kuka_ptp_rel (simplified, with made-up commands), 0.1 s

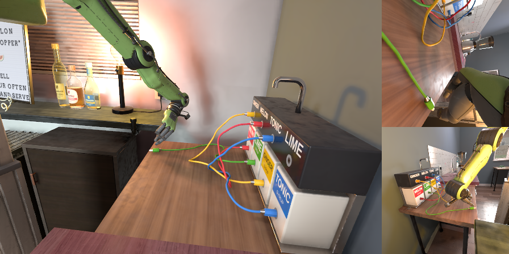R joints 39 14 15 -110 115, 341 -297 52, -45 48 -75, -79 -61 8, 14, tips 15 26 124, 15 67 125, 6 43 75, -10 40 66. Torso joints 934. Base. Camera -302 -707 393, 87 35 -34, 39 -92 5

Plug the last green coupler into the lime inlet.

PTP_REL {A1 -0.08, A2 0.01, A3 0.17, A4 -0.09, A5 -0.01}
GRIP(14.4)
